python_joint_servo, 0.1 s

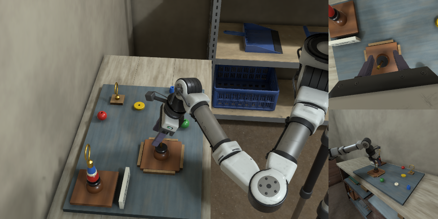R joints -82 69 89 130 127 91 -59, 684 129 113, 42 11 -90, 28 -96 1, 55. Torso joints 660. Base. Camera 375 946 1045, 24 -69 -68, -95 -32 -1
arm.servo_j([-1.438, 1.211, 1.545, 2.267, 2.221, 1.583, -1.025])
arm.gripper.move(0.055)
torso.move(0.660)
base.move(0.000, 0.000, 0.000)

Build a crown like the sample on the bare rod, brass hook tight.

arm.servo_j([-1.295, 1.254, 1.464, 2.156, 2.172, 1.583, -1.003])
